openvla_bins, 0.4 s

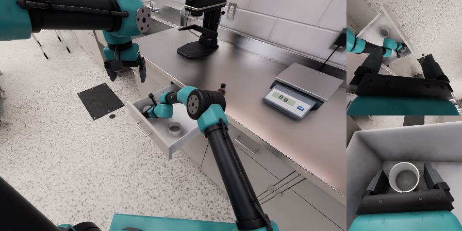R -172 -35 1027, -68 -6 73, 63 -57 53, 85. L -155 -136 528, 0 68 74, -100 -5 5, 94. Camera 762, 0 -68 -74

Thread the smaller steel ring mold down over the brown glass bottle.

128 128 128 128 128 128 122 128 128 128 128 128 128 255
